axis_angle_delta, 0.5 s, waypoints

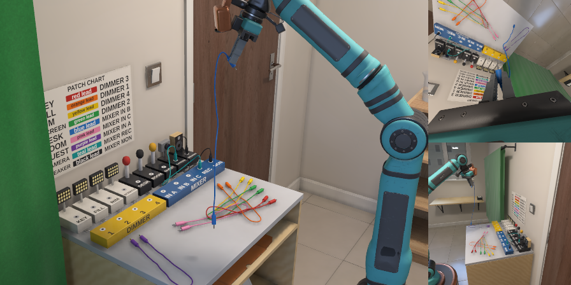R 450 311 570, 16 37 -92, -91 42 1, 11. Camera -710 1126 949, 76 -50 -41, -54 -84 2

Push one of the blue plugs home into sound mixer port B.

position: 0.0 0.0 0.4; rotation: 0.23 -0.24 -0.94 0.7; gripper: 0.0
